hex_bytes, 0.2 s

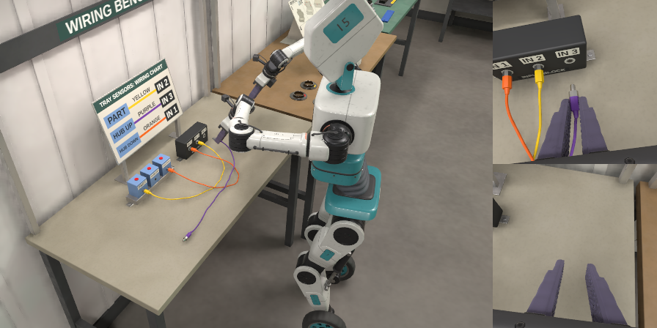R 25 1096 1864, -43 87 25, 50 0 87, 34. L -117 1188 1664, -44 86 27, 53 0 85, 13. Base. Camera 2106, 0 62 78, 100 0 0

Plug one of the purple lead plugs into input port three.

800800800800800800BCE8A082188A81E7F07DBFFB800800800
